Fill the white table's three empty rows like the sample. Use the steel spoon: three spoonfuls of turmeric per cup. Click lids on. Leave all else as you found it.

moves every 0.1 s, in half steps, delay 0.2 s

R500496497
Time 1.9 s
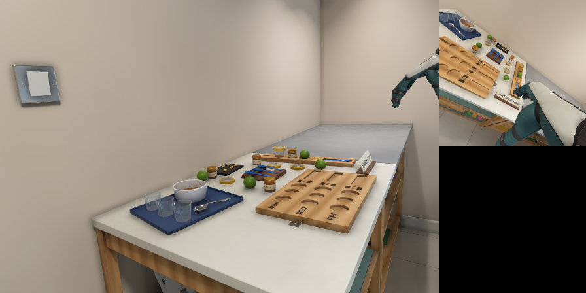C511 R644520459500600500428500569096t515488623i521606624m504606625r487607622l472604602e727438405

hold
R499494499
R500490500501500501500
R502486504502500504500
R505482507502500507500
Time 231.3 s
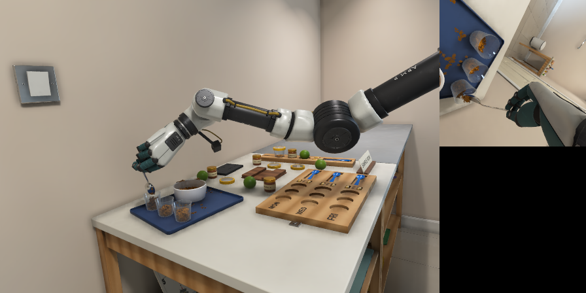C511 R440543427413536535481541411000t515542625i524553625m506555626r490543556l478541551e560525407

R525472493490524490500
R531480499484530488500
R533486500481534488500
R534490502481534488500
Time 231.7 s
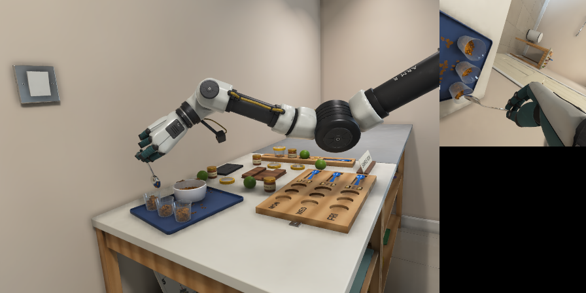C511 R444537427420543543471535411000t515542625i524553625m506555626r490543556l478541551e562525409

R533492500481534488500
R534492502478534488500
R533492500478534488500i497492497m500495498
R533492503480534487500
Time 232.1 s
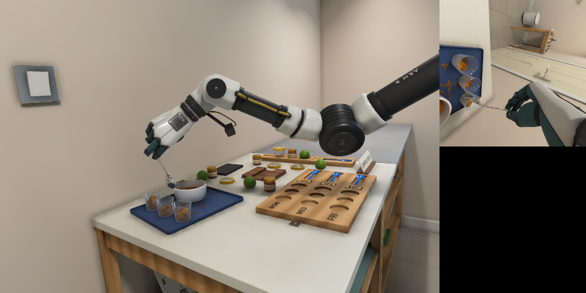C511 R452536428438557554450524417000t515542625i524553625m506555626r490543556l478541551e565528410

R531494502481534488500
R533496503481536488500
R533498503480534487500
R534498504480534487500
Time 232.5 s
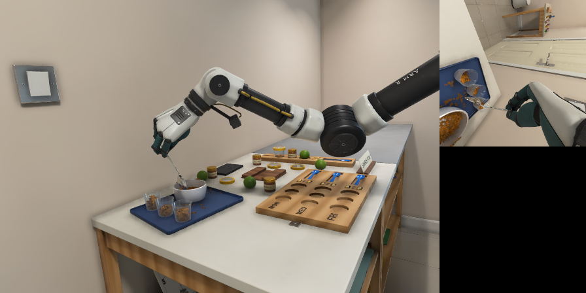C511 R458536429455568557435519426000t515542625i523553626m506555626r490543556l478541551e565528410

R531496504480534489500
R531498504480536489500
R531498504480534487500
R533498506480534487500
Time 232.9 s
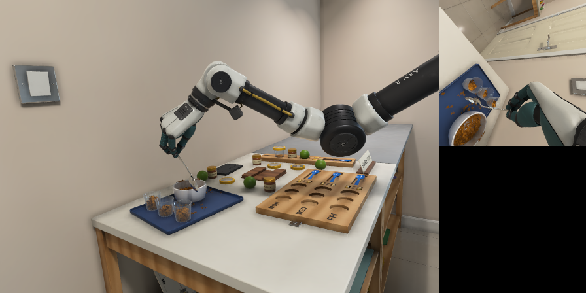C511 R465537430475580555420515442000t515542625i523553626m506555626r490543556l478541551e565528410

R533500506480534487500
R533502506480534487500
R533502506481534488500
R534504507481534488500
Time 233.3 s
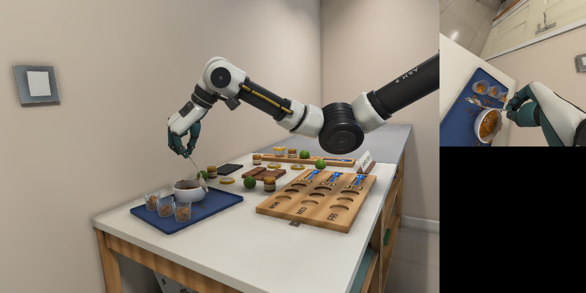C511 R472539431495589546410516460000t515542625i523553626m506555626r490543556l478541551e565527411

R534506507480534487500
R533506509480534487500
R531504507481534488500
R534506507481536488500t501511496i499493497
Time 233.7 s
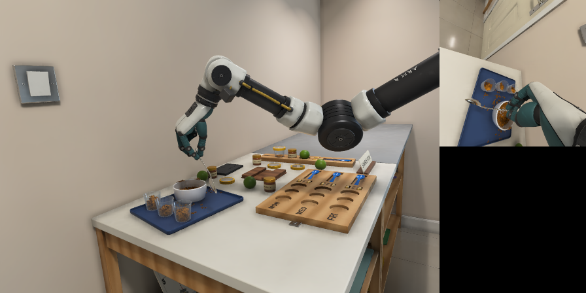C511 R480541433515594530404521483000t515542625i523553626m506555626r490543556l478541551e565525414

R534508507478534488500
R533508509478534488500
R536510509480534487500i498492497m500495498
R536510509480534487500t503510496i499495498m500495497
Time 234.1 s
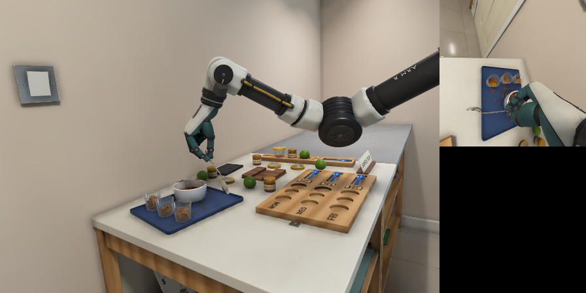C511 R486543434526596513404526501000t513545624i524553625m506553625r490543556l478541551e567524417

R534512507481534488500
R536512509481534488500
R536514509480534487500
R536514509478534488500m499495498
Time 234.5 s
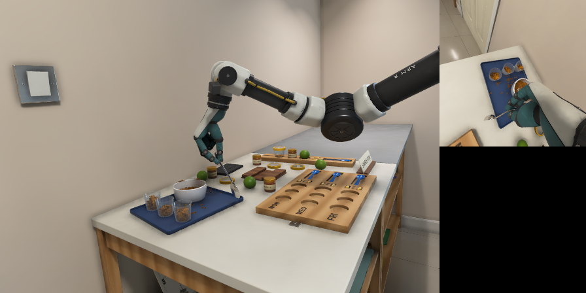C511 R493546435536593492409536520000t514545624i524552625m507553625r490543556l478541551e571521422

R536516509480534489500
R537516510481534488500
R539518508480534487500
R537520507478534488500i498495498
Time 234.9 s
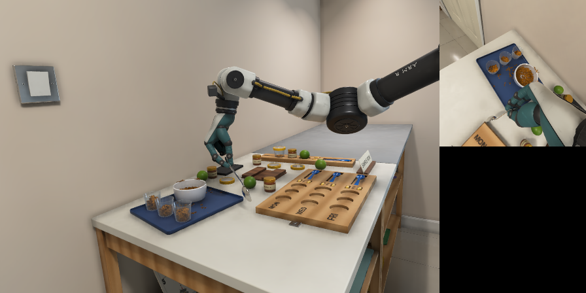C511 R500550436539587470419548534000t514545623i524552625m506553625r490543556l478541551e577518429

R536522509480534489500t503509497
R531518507484530491500
R521510503490518493500
hold
